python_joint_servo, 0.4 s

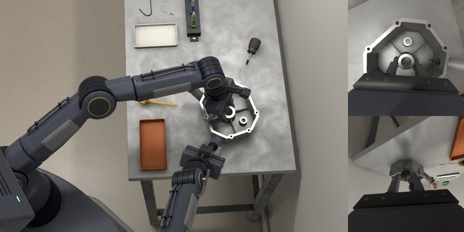R joints 34 10 44 122 -62 16 -146, 498 -177 900, 68 20 -70, -33 94 -5, 33. L joints -23 73 15 31 -20 74 -42, 639 -124 830, 9 -29 -95, -96 -29 0, 41. Torso joints 368. Camera 44 -463 2459, 27 26 -93, 67 -74 -1
right.servo_j([0.598, 0.175, 0.765, 2.127, -1.090, 0.278, -2.551])
right.gripper.move(0.033)
left.servo_j([-0.408, 1.278, 0.268, 0.535, -0.356, 1.297, -0.728])
left.gripper.move(0.041)
torso.move(0.368)

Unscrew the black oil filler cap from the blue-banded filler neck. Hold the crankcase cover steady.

right.servo_j([0.551, 0.167, 0.712, 2.127, -1.057, 0.269, -2.286])
left.servo_j([-0.407, 1.279, 0.269, 0.532, -0.354, 1.300, -0.727])
left.gripper.move(0.026)
